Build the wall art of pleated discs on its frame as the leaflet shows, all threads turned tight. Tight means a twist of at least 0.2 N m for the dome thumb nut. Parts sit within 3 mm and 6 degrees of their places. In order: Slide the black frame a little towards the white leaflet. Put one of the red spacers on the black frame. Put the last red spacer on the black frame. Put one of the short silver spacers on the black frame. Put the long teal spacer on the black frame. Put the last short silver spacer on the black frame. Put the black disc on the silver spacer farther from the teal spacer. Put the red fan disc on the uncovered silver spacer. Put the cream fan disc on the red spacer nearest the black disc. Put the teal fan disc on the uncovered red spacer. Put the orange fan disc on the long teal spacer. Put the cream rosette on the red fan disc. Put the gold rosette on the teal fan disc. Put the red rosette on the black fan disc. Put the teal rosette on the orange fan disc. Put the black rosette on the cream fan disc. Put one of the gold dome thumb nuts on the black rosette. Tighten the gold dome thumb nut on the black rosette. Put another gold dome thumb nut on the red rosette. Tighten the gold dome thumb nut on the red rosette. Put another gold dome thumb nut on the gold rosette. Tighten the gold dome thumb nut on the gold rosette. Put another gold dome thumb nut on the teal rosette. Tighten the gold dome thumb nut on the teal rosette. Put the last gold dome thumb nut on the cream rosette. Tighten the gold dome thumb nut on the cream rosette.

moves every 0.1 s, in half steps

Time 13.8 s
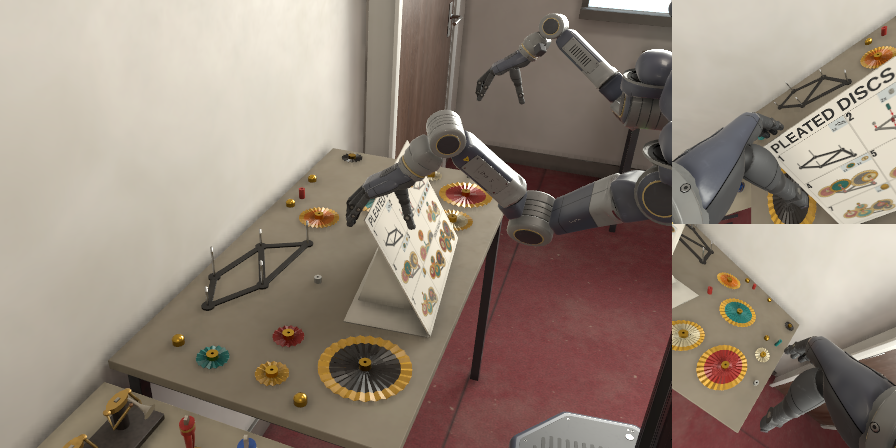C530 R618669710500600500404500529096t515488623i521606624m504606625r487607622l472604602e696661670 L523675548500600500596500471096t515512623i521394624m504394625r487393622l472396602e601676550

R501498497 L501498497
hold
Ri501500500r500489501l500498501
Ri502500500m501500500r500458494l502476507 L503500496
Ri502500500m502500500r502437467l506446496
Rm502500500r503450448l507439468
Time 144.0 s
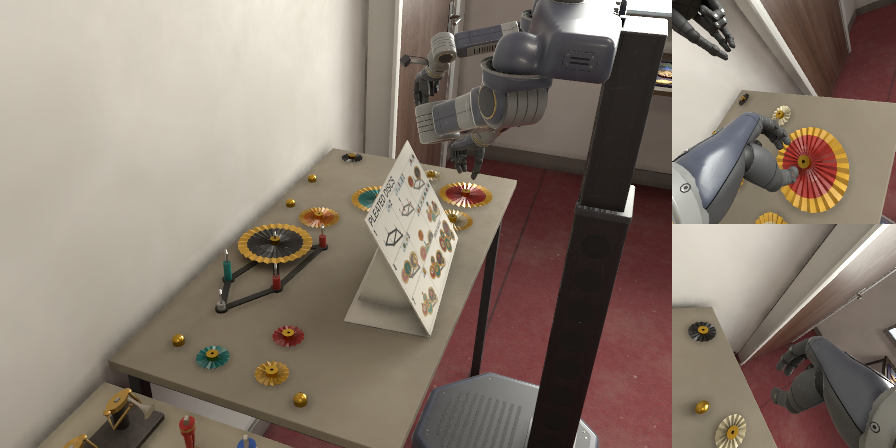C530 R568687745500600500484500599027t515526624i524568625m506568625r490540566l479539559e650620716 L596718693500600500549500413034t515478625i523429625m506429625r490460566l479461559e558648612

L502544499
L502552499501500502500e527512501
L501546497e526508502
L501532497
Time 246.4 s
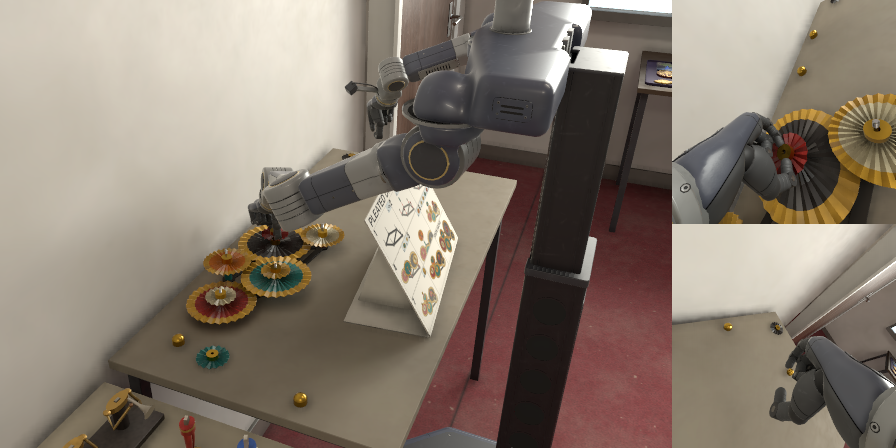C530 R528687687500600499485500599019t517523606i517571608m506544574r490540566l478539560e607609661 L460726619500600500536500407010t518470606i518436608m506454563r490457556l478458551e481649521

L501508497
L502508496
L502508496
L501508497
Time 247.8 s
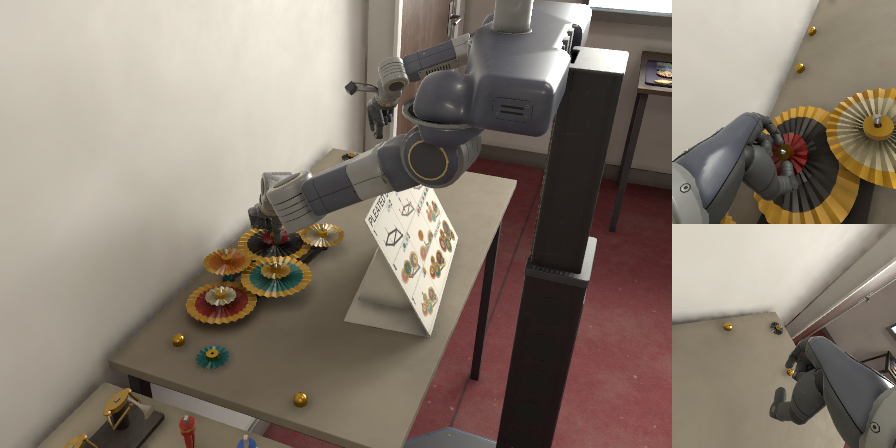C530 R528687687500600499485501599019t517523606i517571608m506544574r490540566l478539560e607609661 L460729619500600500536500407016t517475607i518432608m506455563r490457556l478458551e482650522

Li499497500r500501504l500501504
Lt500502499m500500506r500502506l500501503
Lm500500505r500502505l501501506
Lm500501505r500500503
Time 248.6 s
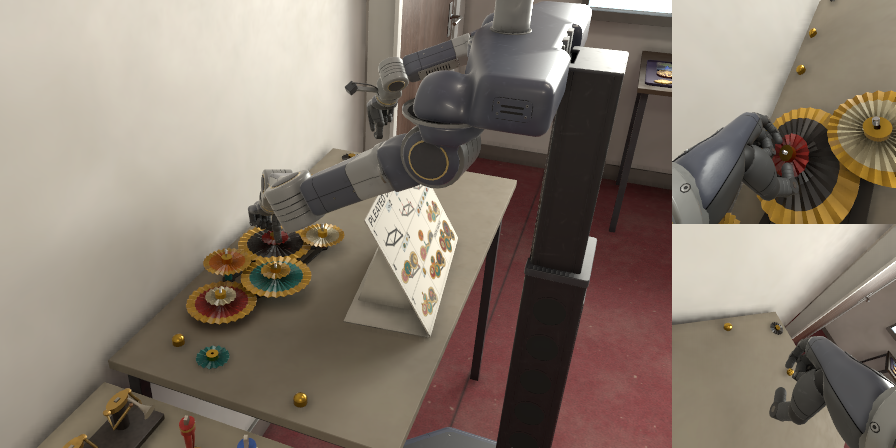C530 R528687687500600499485501599019t517523606i517571608m506544574r490540566l478539560e607609661 L460726619500600500536500407019t517477606i517429608m506457574r490459566l479461559e481649521

L492456455500490500500e469482453
L483464427500484500500e470492426
L479476406500480500500e478502409
L478486395499478498500e488510402
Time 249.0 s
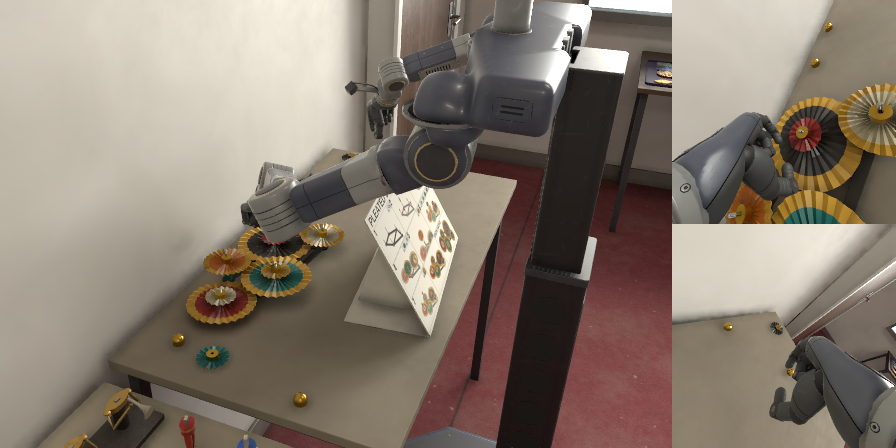C530 R528687687500600499485501599019t517523606i517571608m506544574r490540566l478539560e607609661 L457719605499600500546500411019t517477606i517429608m506457574r490459566l479461559e475647505

L479492392499478498500e498512403
L476496391500478500500e508512404
L474496392500478500500e515512406
L477498393499478498500e521510412
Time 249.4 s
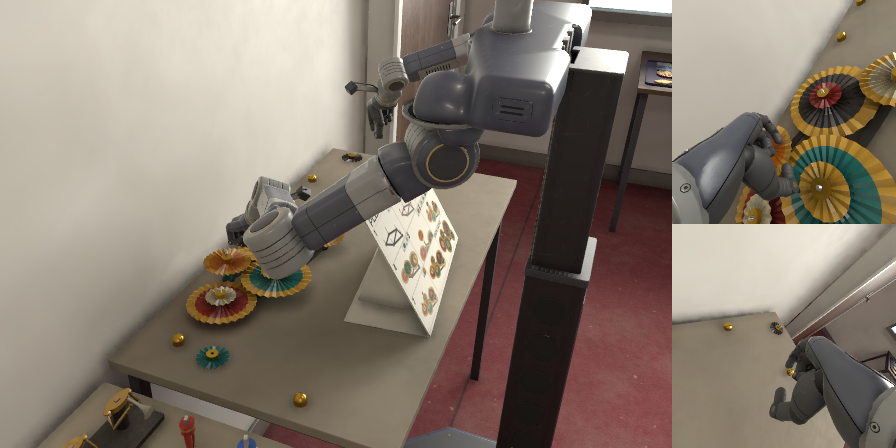C530 R528687687500600499485501599019t517523606i517571608m506544574r490540566l478539560e607609661 L451717581499600500561500421019t517477606i517429608m506457574r490459566l479461559e476650483

L476498391499478498500e527508415
L476500391500478500500e531504417
L476502391500476500500e535502422
L474502392499476498500
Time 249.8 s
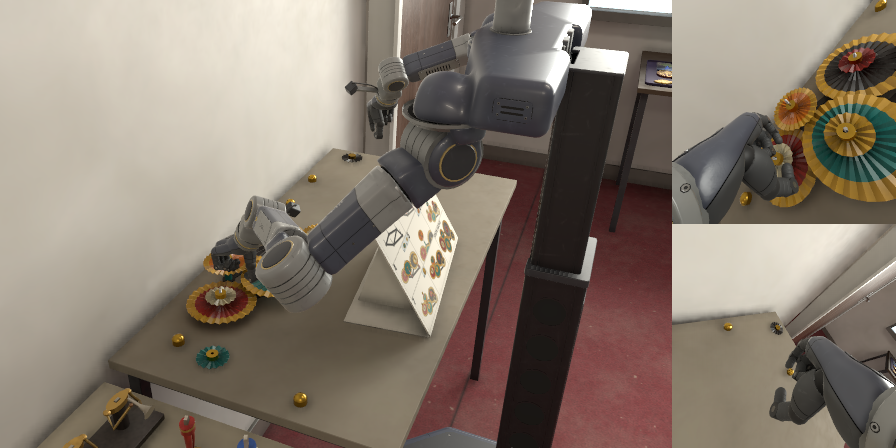C530 R528687687500600499485501599019t517523606i517571608m506544574r490540566l478539560e607609661 L446717558500600500574501433019t517477606i517429608m506457574r490459566l479461559e484651464

L475502394497478499500
L477504393498478501500e543496435
L476506391500478500500e544492440
L478508397500478500500e542490448
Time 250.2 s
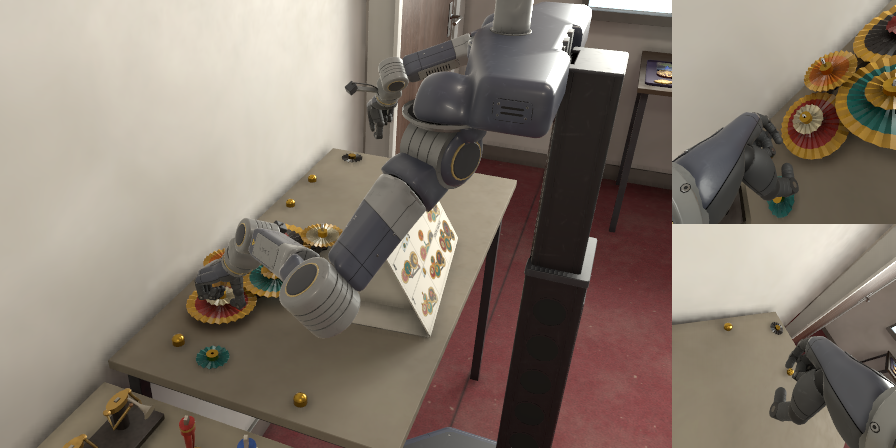C530 R528687687500600499485501599019t517523606i517571608m506544574r490540566l478539560e607609661 L441718537500600500583500445019t517477606i517429608m506457574r490459566l479461559e494651449

L479510406500480500500
L484512425500484500500
L488516446500488500500
L493514468
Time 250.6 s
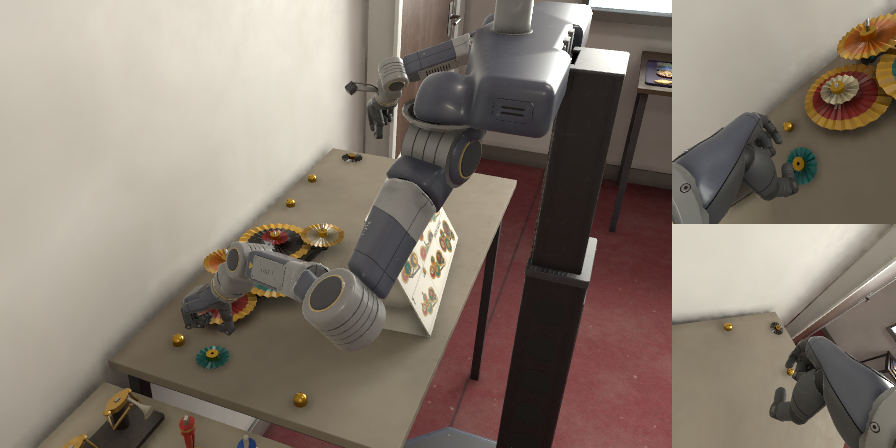C530 R528687687500600500485500599019t517523606i517571608m506544574r490540566l478539560e607609661 L436721517500600500591500458019t517477606i517429608m506457574r490459566l479461559e502650442

hold
L501500497
hold
hold
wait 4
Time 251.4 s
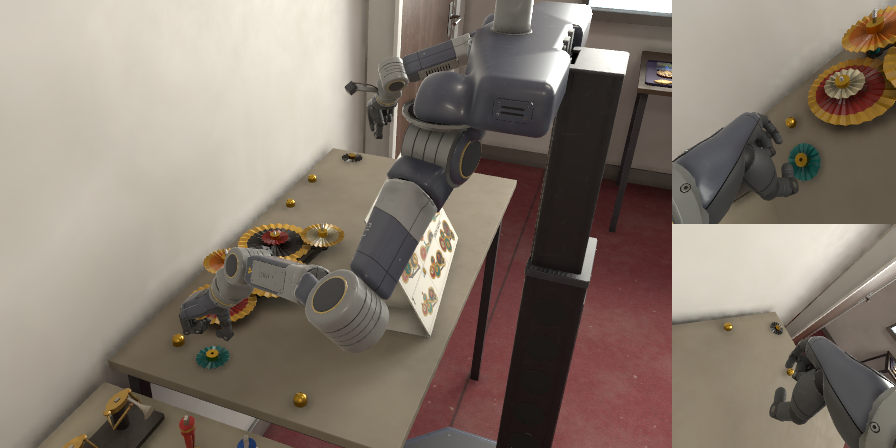C530 R528687687500600500485500599019t517523606i517571608m506544574r490540566l478539560e607609661 L436722516500600500591500458019t517477606i517429608m506457574r490459566l479461559e502650441

L500512500
L500528500
L501544502499500498500
L500554500
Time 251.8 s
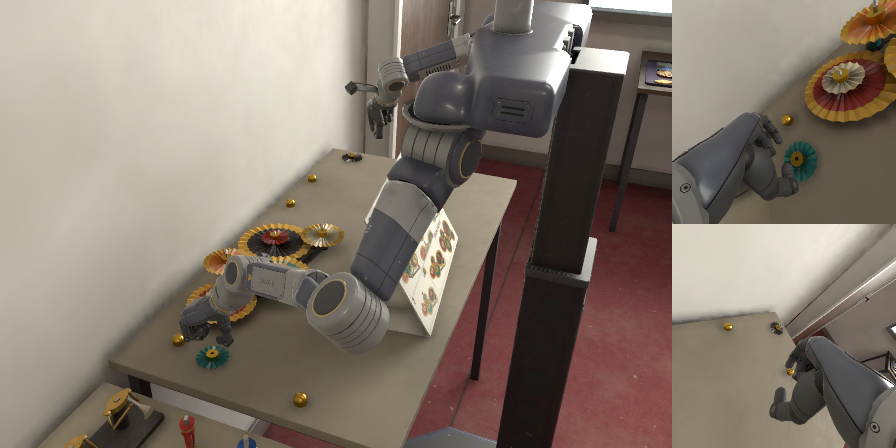C530 R528687687500600500485500599019t517523606i517571608m506544574r490540566l478539560e607609661 L435728516500600500591500458019t517477606i517429608m506457574r490459566l479461559e503653443

L500548500
L502536499e501514512
L502524499e500508507
L502514499e502508506
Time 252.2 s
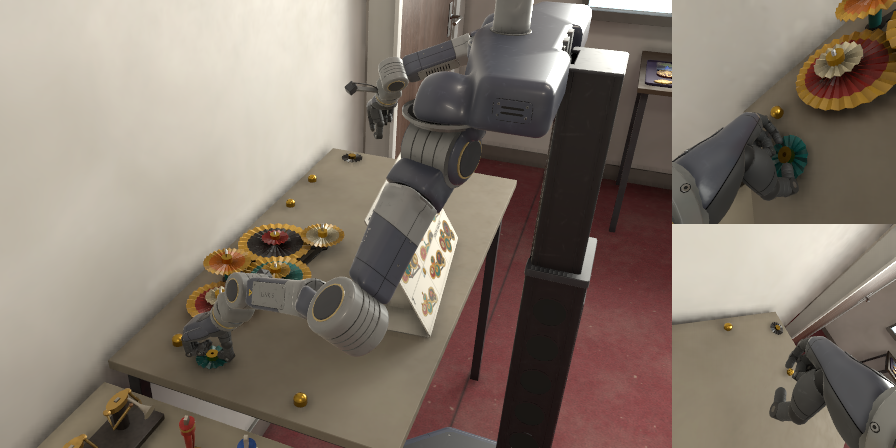C530 R528687687500600500485500599019t517523606i517571608m506544574r490540566l478539560e607609661 L435737516501600499591499458019t517477606i517429608m506457574r490459566l479461559e503657446

L502506499e501504504
Le498500501
hold
hold
Lt500496500i500504500
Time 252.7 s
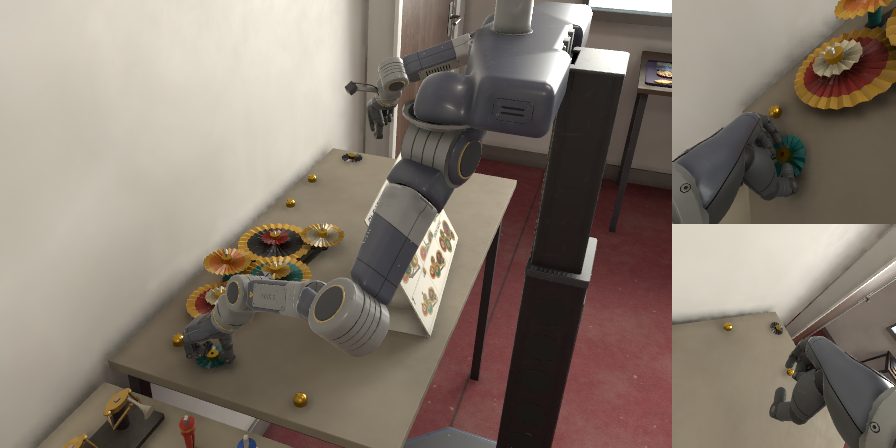C530 R528687687500600499485500599019t517523606i517571608m506544574r490540566l478539560e607609661 L435737516500600500591500458019t517477606i517429607m506457574r490459566l479461559e503657447

hold
Li501505500
Lt500502500i500504500
Li500504500
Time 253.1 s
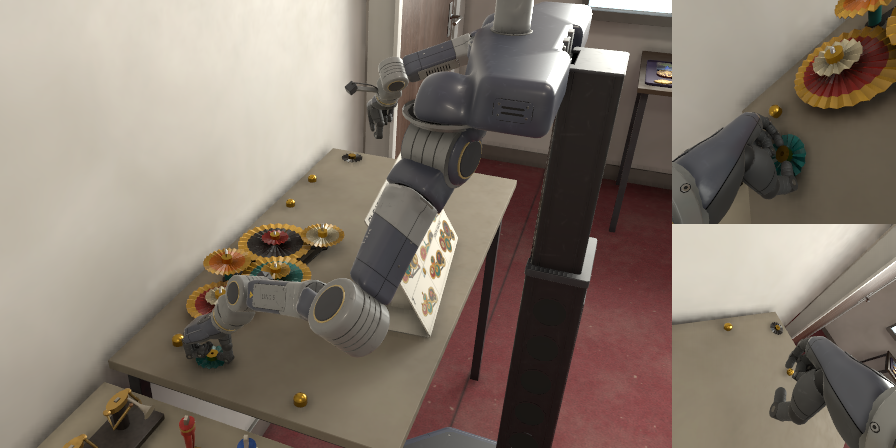C530 R528687687500600500485500599019t517523606i517571608m506544574r490540566l478539560e607609661 L435738516500600500591499458014t517475606i518435607m506457574r490459566l479461559e503657447

Li500504500
Li500504500
Lt500499500i500500501
Lt500497499i500501499m500500499r500500499l500500499
Lt501494498i501503498m500500497r500500497l500500497
Li501504498l501500497
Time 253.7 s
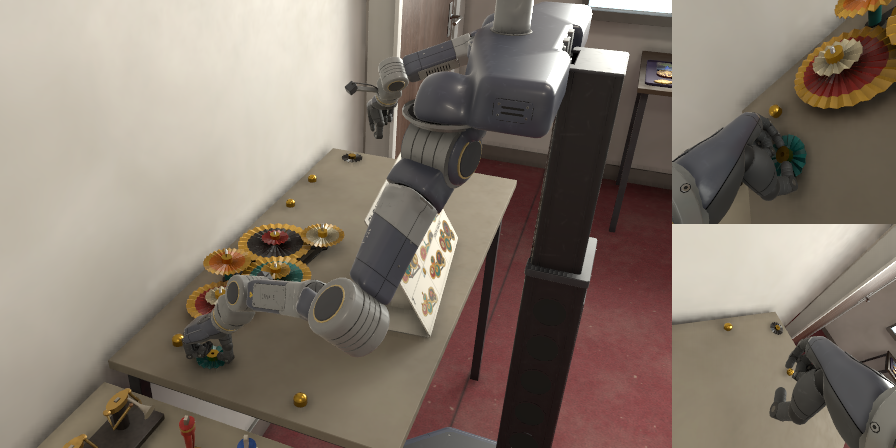C530 R528687687500600500485500599019t517523606i517571608m506544574r490540566l478539560e607609661 L435738516500600499591499458012t517474606i518437607m506457573r490459565l479461559e503657447

Lt500495499i501506498m500500497r500500497
Li501507498m500500497r500500497l501499497
Lm500500497
Lm500500497r500500497l500500498
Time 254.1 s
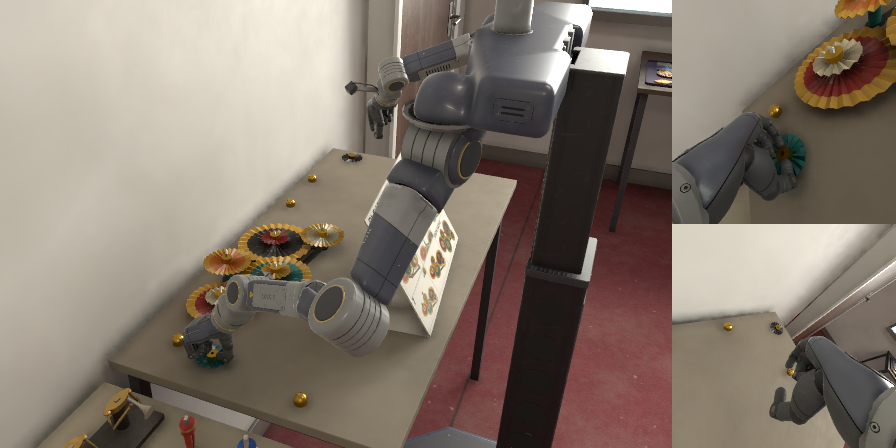C530 R528687687500600500485500599019t517523606i517571608m506544574r490540566l478539560e607609661 L435738516500600500591499458010t518472607i518437608m506457569r490459561l479460555e503657447

L502496499m500500497r500499497l500500498
L502484499501498502500
L499466498m500500497r500499498l500499498
L497442502501494502500
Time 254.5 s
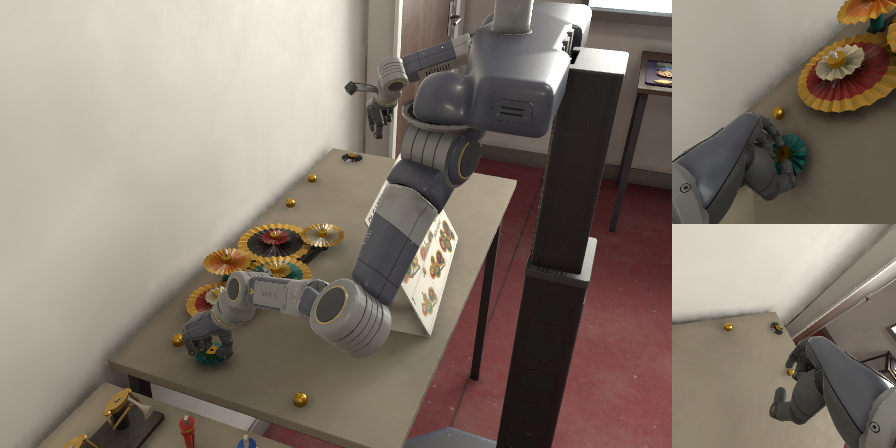C530 R528687687500600499485500599019t517523606i517571608m506544574r490540566l478539560e607609661 L435734516500600500591500459010t518472607i518436608m506456565r490459558l479460552e504656445

L493426507500488500500m500499498r499499498l500499499e487482494
L487420516500478500500e478488507
L480422520500470500500e473496520
L478430522500466500500m500499499r500499499l500499499e468502528
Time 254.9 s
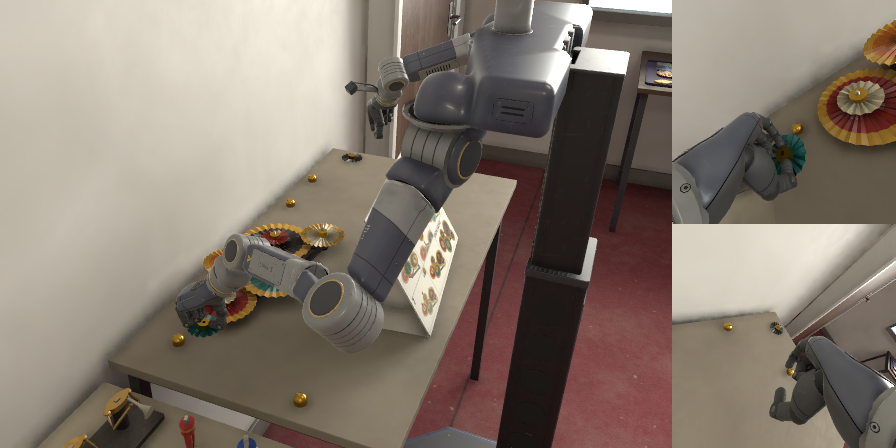C530 R528687687500600500485500599019t517523606i517571608m506544574r490540566l478539560e607609661 L433719519499600500596501471010t518472607i518436608m506456563r490458556l478459551e500654446

L478438522500466500500e463502534
L478448522500468500500e460500538
L478456522500468500500e459496544
L479466519500470500500
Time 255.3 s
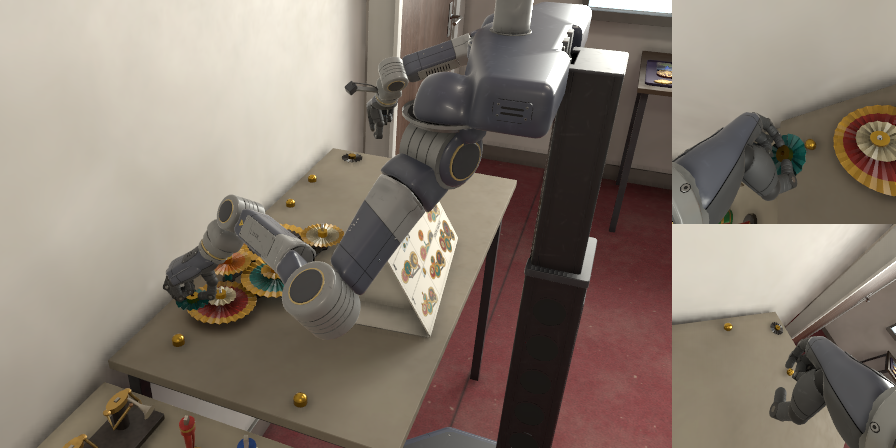C530 R528687687500600500485500599019t517523606i517571608m506544574r490540566l478539560e607609661 L427706524500600500600500499011t518472607i518436608m506455563r490457556l478458551e492654454

L482476517500472500500
L489494512500480500500
L493508507500488500500
L497508502500494500500
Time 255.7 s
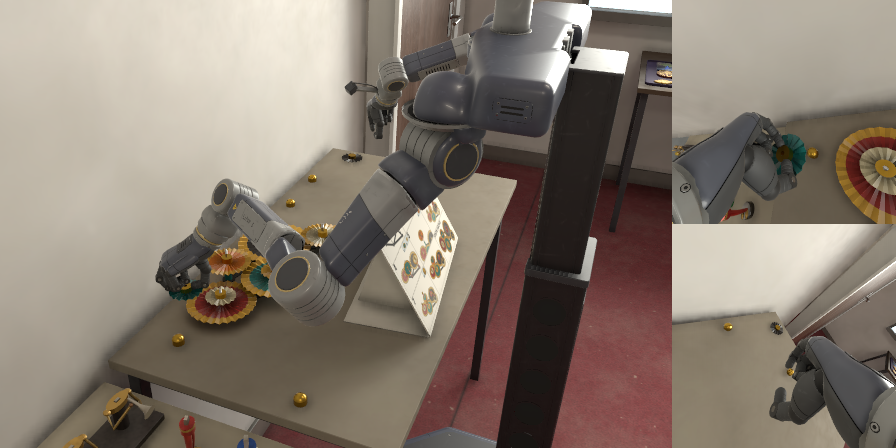C530 R528687687500600499485500599019t517523606i517571608m506544574r490540566l478539560e607609661 L423704528500600500599500515011t518472607i518436608m506455563r490457556l478458551e488654461

hold
hold
hold
B501494500
B504483500
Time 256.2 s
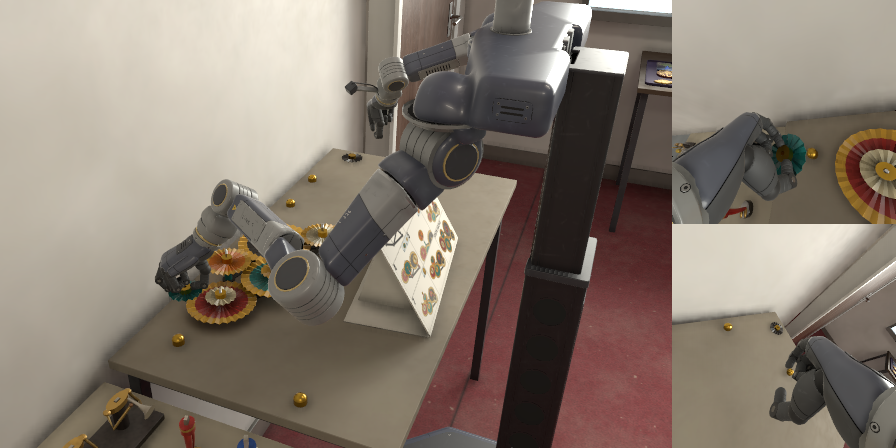C530 R528687688500600500485500599019t517523606i517571608m506544574r490540566l478539560e607609661 L423704528500600500599500516011t518472607i518436608m506455563r490457556l478458551e488655462

L504498502 B507471500
L504498509498500501500 B509460500
B510452500
B512446500
